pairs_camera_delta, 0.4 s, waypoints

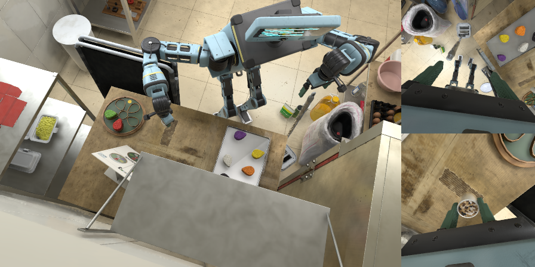R -185 -64 1449, -2 34 94, -61 -75 26, 43. L 493 -191 1194, -2 35 94, -93 34 -14, 110. Base. Camera 2247, 1 -35 -94

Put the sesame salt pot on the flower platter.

R: position x=-144 y=-43 z=+14 rotation rx=-0.3 ry=+2.3 rz=+8.5 grip=-5 | L: position x=+0 y=+0 z=+0 | base forward=+0 left=+0 turn_left=+0.0
